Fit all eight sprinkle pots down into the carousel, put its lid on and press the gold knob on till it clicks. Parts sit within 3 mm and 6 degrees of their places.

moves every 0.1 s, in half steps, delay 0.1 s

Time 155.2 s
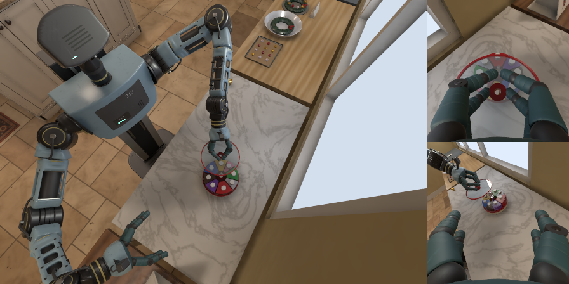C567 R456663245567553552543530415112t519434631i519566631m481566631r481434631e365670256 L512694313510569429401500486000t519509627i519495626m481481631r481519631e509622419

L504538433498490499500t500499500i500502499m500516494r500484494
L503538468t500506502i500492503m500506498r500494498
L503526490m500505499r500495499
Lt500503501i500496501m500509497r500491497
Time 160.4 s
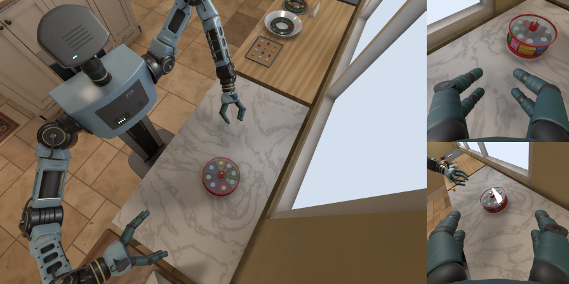C567 R456663245567553552543530415112t519434631i519566631m481566631r481434631e365670256 L528700370521567429404499470045t519531631i519469631m481469631r481531631e484605445

L521508638503466499500e444484528
L516508638503466499500e446486522
L513506639502464501500e449486517
L509506639504464502500
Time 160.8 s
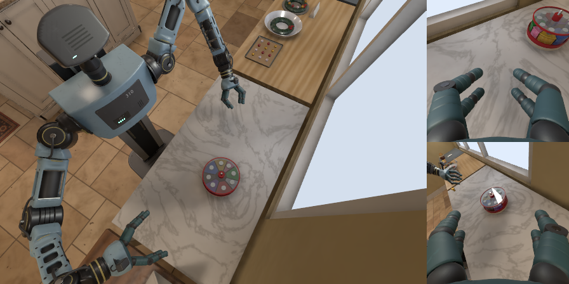C567 R456663245567553552543530415112t519434631i519566631m481566631r481434631e365670256 L532702396537567435413499450045t519531631i519469631m481469631r481531631e472602451

L506508640504462502500
L502508635504464502500
L496508625502468501500e453506526
L491508616502472501500e422534562
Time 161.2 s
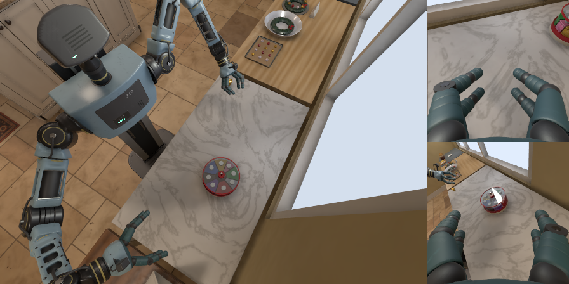C567 R457663245567553552543530415112t519434631i519566631m481566631r481434631e365670256 L532703419548568444425499434045t519531631i519469631m481469631r481531631e465601453

L489516611502472501500e445528548
L488520613502472501500e480510517
L489536611503470499500e509506504
L491554607503470499500e508528524
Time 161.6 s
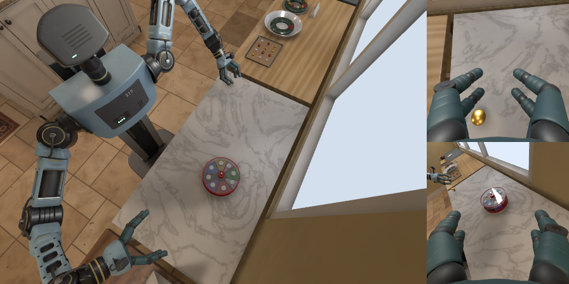C567 R456663245567553552543530415112t519434631i519566631m481566631r481434631e365670256 L531705435555568451435499424045t519531631i519469631m481469631r481531631e458605459

L491572589503474499500e502554546
L492582565502478501500e497568555
L494572535502486501500
L496544512
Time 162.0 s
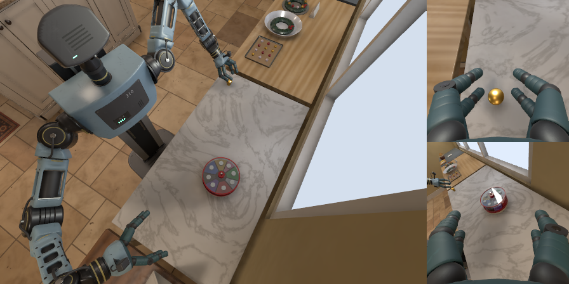C567 R456663245567553552543530415112t519434631i519566631m481566631r481434631e365670256 L530717450562567460447499415045t519531631i519469631m481469631r481531631e459612465

L499518502502496501500
hold
hold
hold
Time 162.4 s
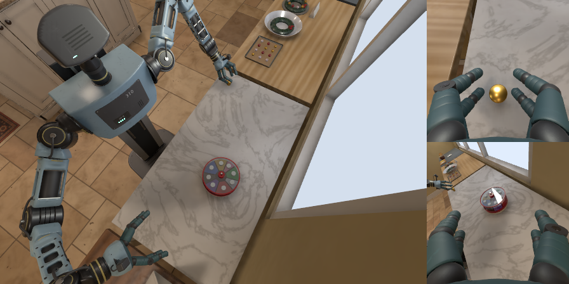C567 R457663245567553552543530415112t519434631i519566631m481566631r481434631e365670256 L530722450563568462449500414045t519531631i519469631m481469631r481531631e459617469

hold
hold
L497498501
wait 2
L496516498
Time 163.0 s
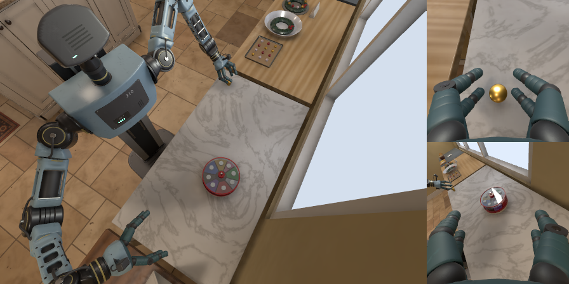C567 R457663245567553552543530415112t519434631i519566631m481566631r481434631e365670256 L530721450563568463449500414045t519531631i519469631m481469631r481531631e459617469

L496532498
L496544498
L497544501t500494500i500506500m500506500r500494500
L497534501t500488500i500512500m500512500r500488500
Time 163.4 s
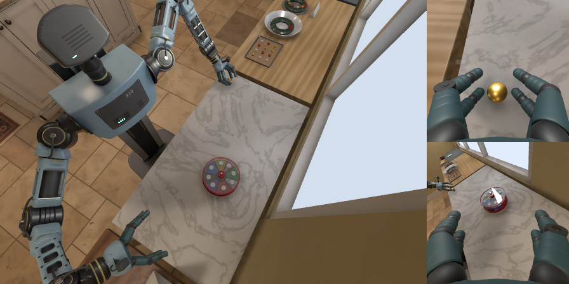C567 R457663245567553552543530415112t519434631i519566631m481566631r481434631e365670256 L529727450563568462449500414045t519531631i519469631m481469631r481531631e459620471

L497522501t500488500i500512500m500512500r500488500
L498512499t500489500i500512500m500512500r500488500
L497508501t500497499i500505499m500505499r500495499
Lt500496500i500504500m500504500r500496500
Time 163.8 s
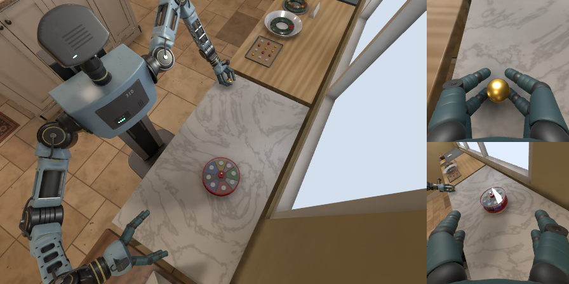C567 R457663245567553552543530415112t519434631i519566631m481566631r481434631e365670256 L529731450563568462449500414018t519517631i519482631m481482631r481518631e460625472

Lt500497499i500504498m500505498r500495498
Lt500493498i500510496m500511496r500489496
Lt500491496i500515493m500516493r500483493
Li500512495m500516494
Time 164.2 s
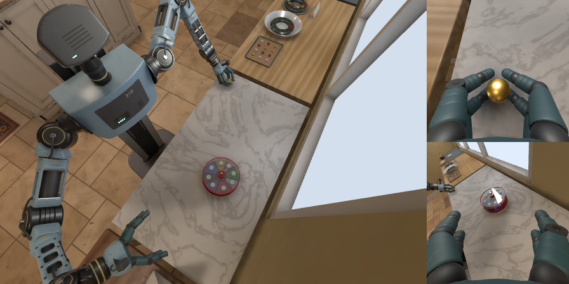C567 R457663245567553552543530415112t519434631i519566631m481566631r481434631e365670256 L529731450563568463449500414001t519510629i519492628m481484630r481517631e460625473

L500496500
L500478500500502500500t500500501i500501500m500512495r500487495
L499454497t500506502i500492503m500504499r500496499
L501424489500506500500
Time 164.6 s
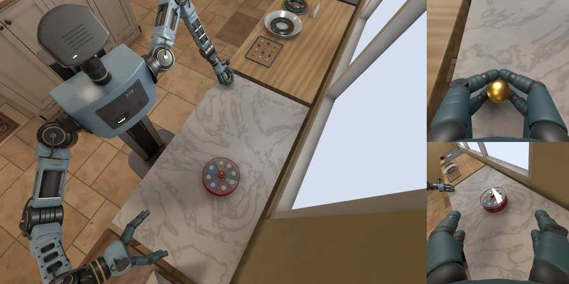C567 R457663245567553552543530415112t519434631i519566631m481566631r481434631e365670256 L529729450563568462449500414000t519509628i519495627m481484630r481517631e460624472

L504402475500508500500t500503501i500496502m500506498r500494498
L512394450500512500500t500496499i500505499m500512496r500487496
L519398427500514500500t500493497i500510496m500516494r500483493
L526416403498516499500
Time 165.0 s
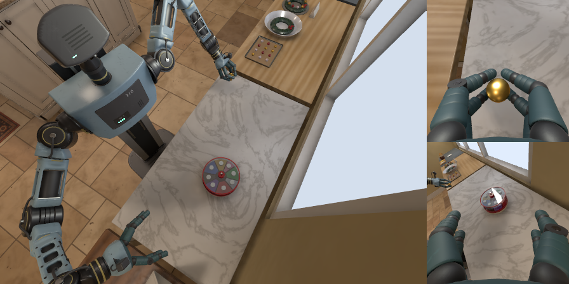C567 R457663245567553552543530415112t519434631i519566631m481566631r481434631e365670256 L531711443560569459444500417000t519509628i519494628m481483631r481517631e459608462

L531434388498518499500t500497499e495472475
L532454377498518499500t500500501i500501499m500513495r500487495
L532466373499518497500t500506502i500492503m500504499r500496499
L527476370499516497500t500505502
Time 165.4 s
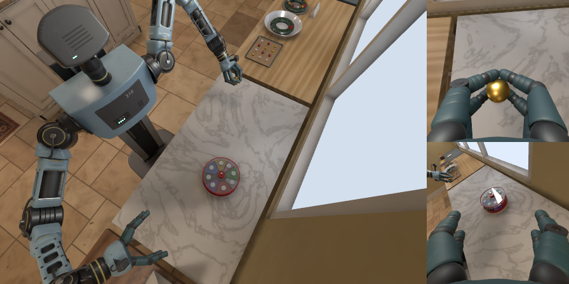C567 R456663245567553552543530415112t519434631i519566631m481566631r481434631e365670256 L537702423556569454436500423000t519510629i519494627m481483631r481517631e460604458

L521480368498516499500t500501500i500499501m500509497r500491497
L510482364498518499500t500494498i500508497m500516494r500484494
L501482364498518499500t500493497i500510495r500483493
L492484364498518499500i500507497m500516494
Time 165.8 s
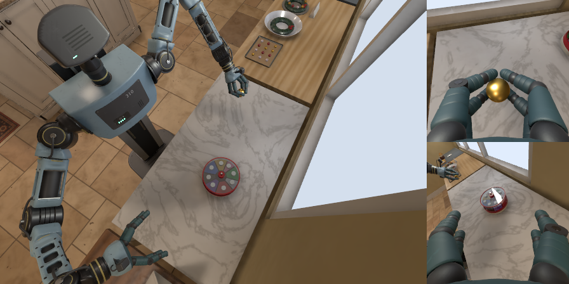C567 R457663245567553552543530415112t519434631i519566631m481566631r481434631e365670256 L540700403551569449430500429000t519509628i519494627m481484631r481517631e465607459

L487484366498516499500t500499500i500501499m500513495r500487495
L478484366498516499500t500506502i500492503m500504499r500496499
L473484366498516499500
L469486366498514499500t500503501i500496502m500506498r500494498
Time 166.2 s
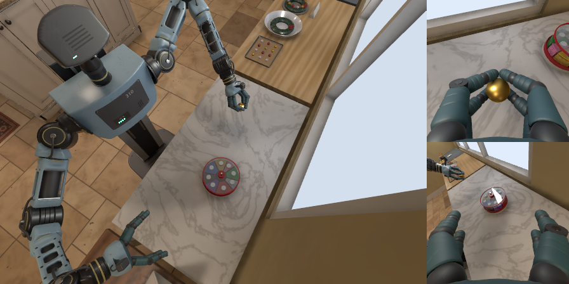C567 R456663245567553552543530415112t519434631i519566631m481566631r481434631e365670256 L538697379546569445423500436002t519511629i519492628m481483631r481517631e474616463

L464486366498514499500t500496499i500505498m500512495r500487495
L459488368t500493497i500510495m500516493r500483493
L457488371i500509496m500516494
L456488373t500497499i500505498
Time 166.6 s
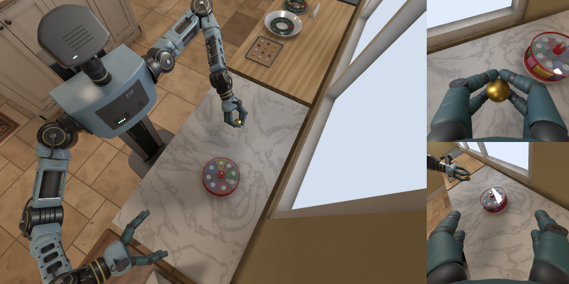C567 R457663245567553552543530415112t519434631i519566631m481566631r481434631e365670256 L532695356542569441419501442000t519508628i519495627m481484630r481517631e490636462

L455488375t500503502i500496502m500507498r500492498
L452490373t500506502i500492503m500504499r500496499
L447490369498500499500m500504499e533628331
L445494368t500500499i500501500m500509497r500490497
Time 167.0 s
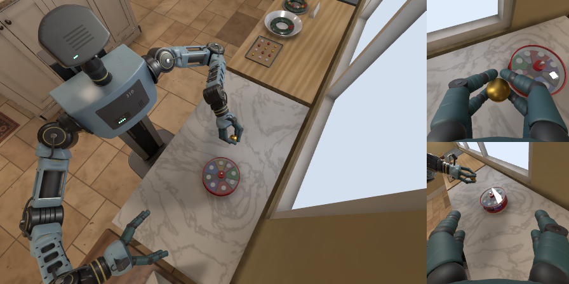C567 R457663245567553552543530415112t519434631i519566631m481566631r481434631e365670256 L525693332542569441419500442007t519513630i519489629m481483631r481518631e505680436

L445498368t500494498i500509496m500515494r500484494
L447508373t500493498i500510496m500516494r500483494
L452520382
L463536412t500499500i500501500m500513495r500487495
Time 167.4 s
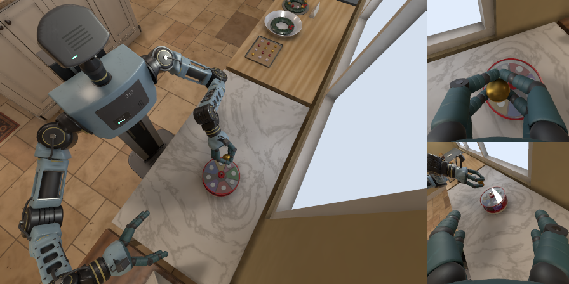C567 R456663245567553552543530415112t519434631i519566631m481566631r481434631e365670256 L517694309542569441419500442000t519508628i519495627m481483631r481517631e505689410

L476548445t500505502i500492503m500504499r500496499e486516457
L487542476
Lt500503501i500496502m500506498r500494498
Lt500497498i500505498m500512495r500487495
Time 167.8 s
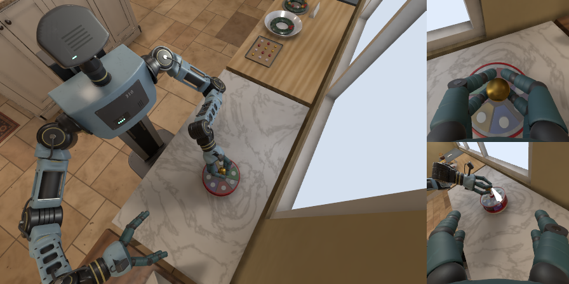C567 R456663245567553552543530415112t519434631i519566631m481566631r481434631e364670256 L514701302543568441419500442007t519513630i519489629m481483631r481517631e503691404

Lt500493497i500510495m500516493r500483493
Lt500494498i500509496
Lt500497499i500505498
Lt500503501i500496502m500507498r500492497
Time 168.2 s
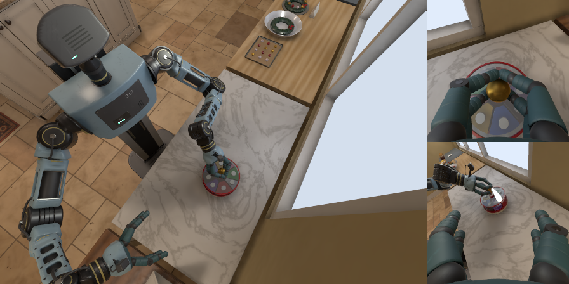C567 R456663245567553552543530415112t519434631i519566631m481566631r481434631e364670256 L514701302543568441419500442000t519508628i519495627m481484630r481517631e503691405

L500500504t500506502i500492503m500504499r500496498
Lm500504499
Lt500499500i500500499m500509497r500490497
Lt500494498i500509496m500515494r500484494
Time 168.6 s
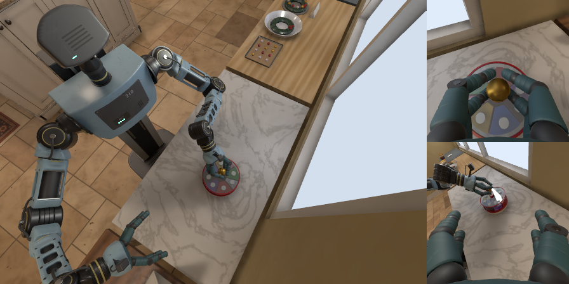C567 R456663245567553552543530415112t519434631i519566631m481566631r481434631e364670256 L514701302542568441419500442008t519513630i519489629m481483631r481518631e503691405

Lt500493498i500510496m500516494r500483494
Lt500496498
L501498503t500500499i500501499m500513495r500487495
L501500503t500506502i500492503m500504499r500496499
L503502504
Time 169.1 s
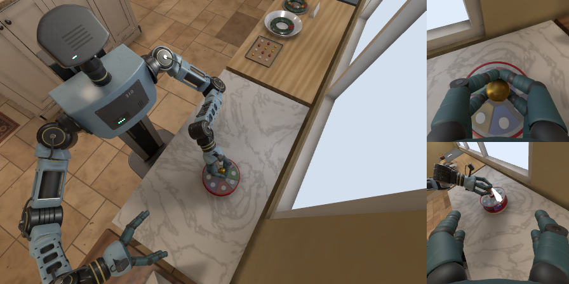C567 R456663245567553552543530415112t519434631i519566631m481566631r481434631e364670256 L514701302542568441419500442000t519510628i519494627m481483631r481517631e503691405

L503506504t500503501i500496502m500506498r500494498
L503510504t500496498i500505498m500513495r500487495
L501512503t500493497i500510495m500516493r500483493
L498514504i500509496m500516494
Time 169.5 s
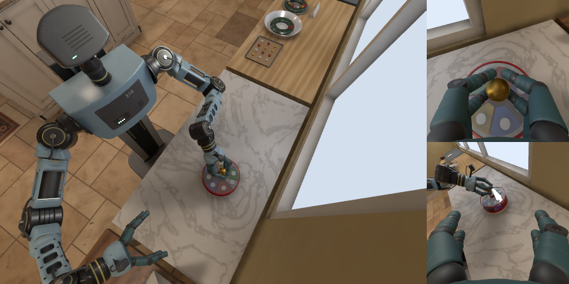C567 R456663245567553552543530415112t519434631i519566631m481566631r481434631e364670256 L514703302542568441419500442000t519509628i519494627m481483630r481517631e503692406

L498512504i500505498
Lt500500501i500501500m500513495r500487495
Lt500505502i500492503m500504499r500496499
Lt500505502
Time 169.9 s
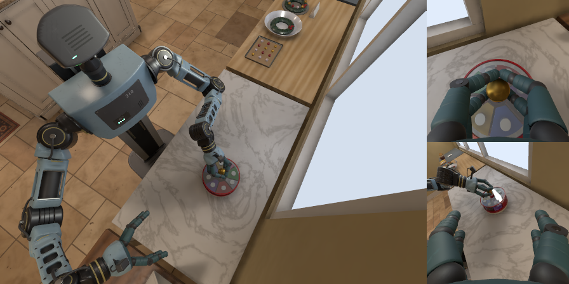C567 R456663245567553552543530415112t519434631i519566631m481566631r481434631e364670256 L514705302542568441419500442000t519510629i519494627m481483631r481517631e503692406

Lt500501500i500498501m500509497r500491497
Lt500495498i500508497m500515494r500484494
L501500503t500494497i500510496m500516494r500483493
L501504503i500507497
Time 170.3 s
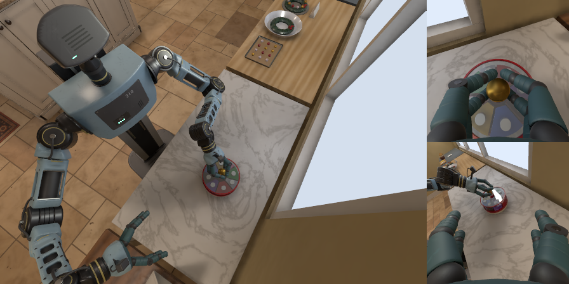C567 R456663245567553552543530415112t519434631i519566631m481566631r481434631e364670256 L514705302542568441419500442000t519509628i519495627m481483631r481517631e503692406

L501508503t500499500i500502499m500514495r500486495
L499508502t500508502i500492502m500503498r500496498
Lt500518503i500479504m500491500r500509500
Lt500521503i500475504m500486501r500514500
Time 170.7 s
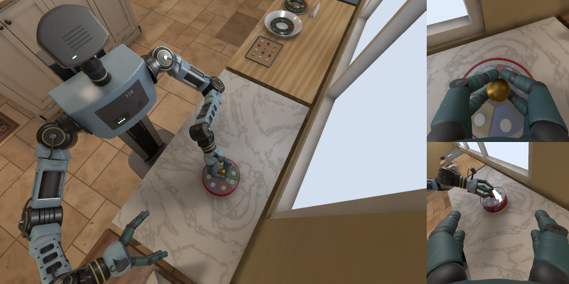C567 R456663245567553552543530415112t519434631i519566631m481566631r481434631e364670256 L514706302542568441419500442011t519516630i519488629m481482630r481519631e502693406

L501500503m500485500r500515500
Lm500491500r500508500
hold
hold
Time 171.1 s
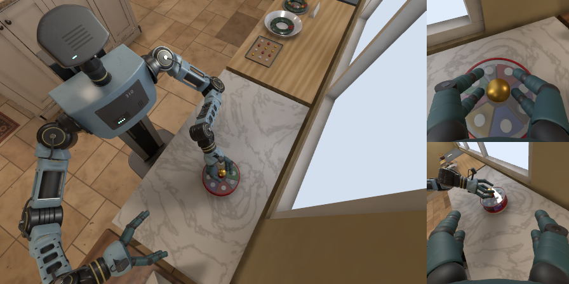C567 R456663245567553552543530415112t519434631i519566631m481566631r481434631e365670256 L514706302542568441419500442044t519531631i519470631m481469631r481531631e502693407

L499488502
L497476501
L497462501m500501500
L496458503t500494500i500506500m500506500r500494500
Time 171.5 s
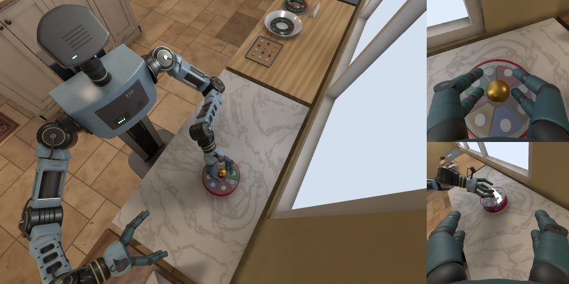C567 R456663245567553552543530415112t519434631i519566631m481566631r481434631e364670256 L514704302543568441419500442045t519531631i519470631m481468631r481531631e503692406

L499458502t500488500i500512500m500512500r500488500
L499464502t500487500i500512500m500512500r500488500
L499474502t500489500i500512500m500511500r500488500
L499482502i500505500m500504500r500495500
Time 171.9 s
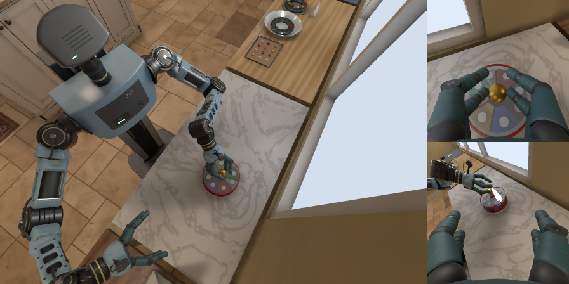C567 R456663245567553552543530415112t519434631i519566631m481566631r481434631e364670256 L514697302542568441419500442019t519518631i519482631m481480631r481519631e504690403

Li500504500m500504500r500495500
Lt500497499i500503499m500503499r500497499
Lt500492497i500511496m500511497r500489496
Lt500500499i500501500m500502500r500499500
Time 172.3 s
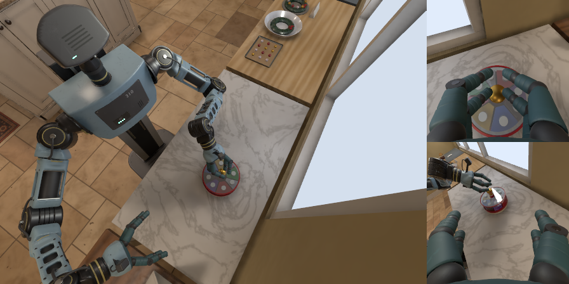C567 R456663245567553552543530415112t519434631i519566631m481566631r481434631e364670256 L514696302542568441419500442008t519512630i519487630m481486630r481513630e504690403

L500502504t500502501m500500501
hold
L500502504
L499502502
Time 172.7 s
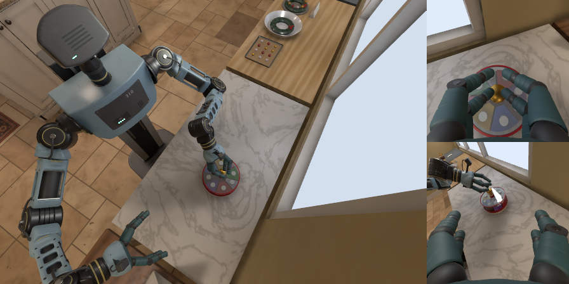C567 R456663245567553552543530415112t519434631i519566631m481566631r481434631e364670256 L514696302542568441419500442010t519514631i519487631m481486631r481513631e504690403

L499504502
L499504502
L499504502e504496504
L499504502
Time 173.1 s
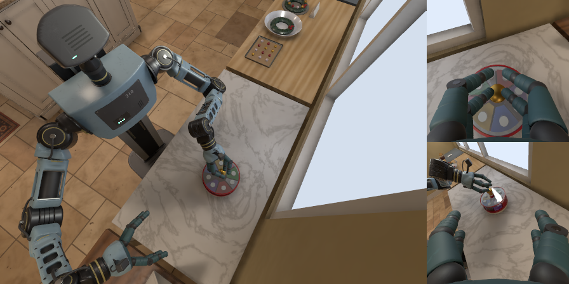C567 R456663245567553552543530415112t519434631i519566631m481566631r481434631e364670256 L514697302542568441419500442011t519514631i519486631m481486631r481514631e504690403

L499506502
L499506502
hold
L501506503
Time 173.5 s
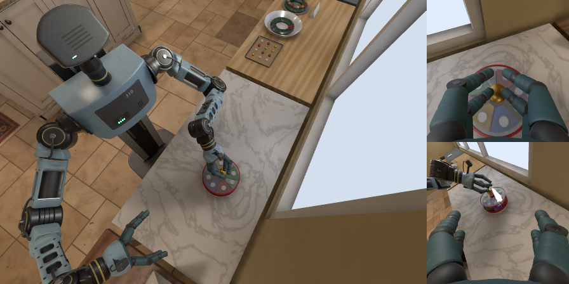C567 R456663245567553552543530415112t519434631i519566631m481566631r481434631e365670256 L514697302543568440419500442011t519514631i519486631m481486631r481514631e504690404

hold
hold
Lm500500501r500500501
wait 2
L500510500
L503514499
L503518499
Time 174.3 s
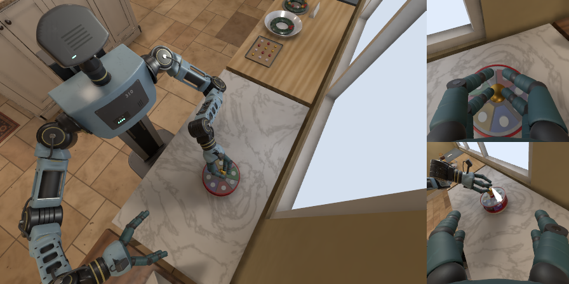C567 R456663245567553552543530415112t519434631i519566631m481566631r481434631e365670256 L514697302543568440419500442011t519514631i519486631m481486631r481514631e504690404

L503520499m500499501
L503522499
L504526496
L504530496
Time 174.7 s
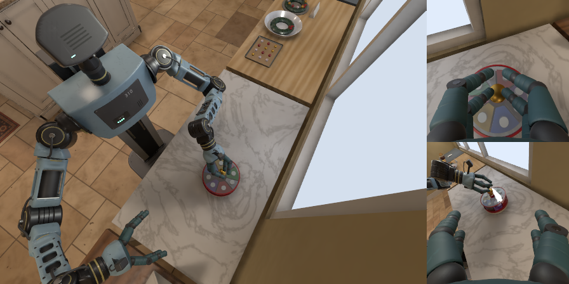C567 R456663245567553552543530415112t519434631i519566631m481566631r481434631e365670256 L514697302543568440419500442011t519514631i519486631m481486631r481514631e504690404

L505532494501500503500
L507532495
hold
hold
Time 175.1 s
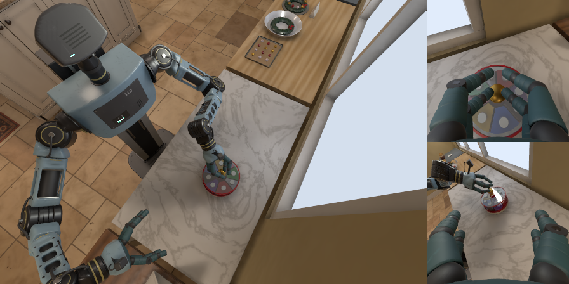C567 R456663245567553552543530415112t519434631i519566631m481566631r481434631e365670256 L514698302543567440419500442011t519514631i519486631m481486631r481514631e504690404

L506526496
L505520498
L503514499
L502510501
L502508501
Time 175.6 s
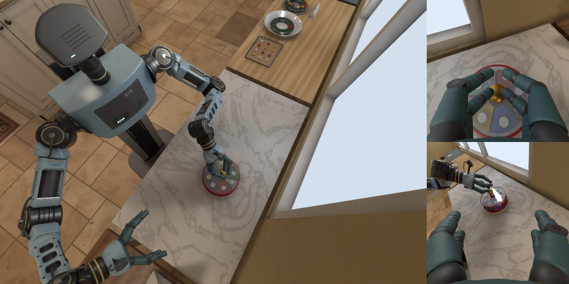C567 R456663245567553552543530415112t519434631i519566631m481566631r481434631e365670256 L514698302543568440419500442011t519514631i519486631m481486631r481514631e504690404

hold
Lm500500501
hold
hold
L499502502
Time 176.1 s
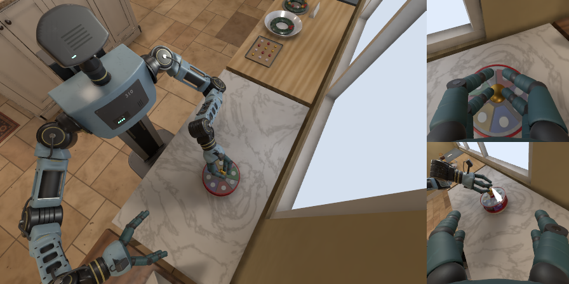C567 R456663245567553552543530415112t519434631i519566631m481566631r481434631e365670256 L514697302542568440419500442011t519514631i519486631m481486631r481514632e504690404

L499494502r500500499
L499476502
L500456504t500505500i500494501m500494501r500505500
L501436521t500517500i500482500m500483500r500517500
